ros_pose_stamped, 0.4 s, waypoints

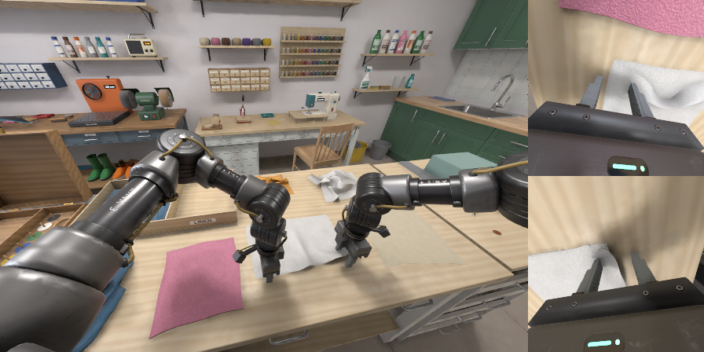R 530 -167 881, 0 0 -100, -92 -40 0, 52. L 423 77 878, 0 1 -100, 92 40 0, 47. Base. Camera 136 20 1447, 80 19 -57, 23 -97 0
right_pose: {position: {x: 0.5297, y: -0.1672, z: 0.8811}, orientation: {x: 0.837, y: -0.547, z: 0.000, w: 0.000}}
right_gripper: {position: 0.0518}
left_pose: {position: {x: 0.4232, y: 0.0769, z: 0.8777}, orientation: {x: -0.550, y: -0.835, z: -0.002, w: 0.001}}
left_gripper: {position: 0.0466}
base: {forward: 0.0000, left: 0.0000, turn_left: 0.000}

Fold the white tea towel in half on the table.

right_pose: {position: {x: 0.5308, y: -0.1664, z: 0.8742}, orientation: {x: 0.838, y: -0.546, z: 0.000, w: 0.000}}
right_gripper: {position: 0.0478}
left_pose: {position: {x: 0.4234, y: 0.0769, z: 0.8735}, orientation: {x: -0.550, y: -0.835, z: -0.002, w: 0.001}}
left_gripper: {position: 0.0436}
